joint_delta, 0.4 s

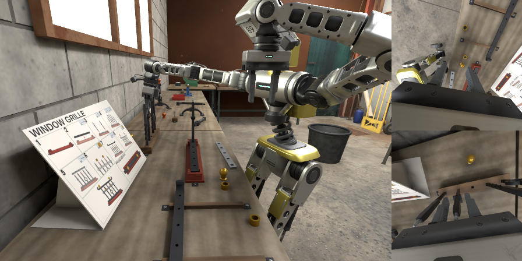R joints 101 45 -94 77 -92 89 -128, 561 -300 190, 19 -7 -98, -34 -94 0, 38. L joints 138 60 -105 112 -58 106 -57, 340 260 321, 0 1 -100, 94 -35 0, 46. Torso joints 417. Base. Camera 729 725 408, -37 -88 -30, -92 38 1

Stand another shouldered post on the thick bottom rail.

R500499500499500501505462
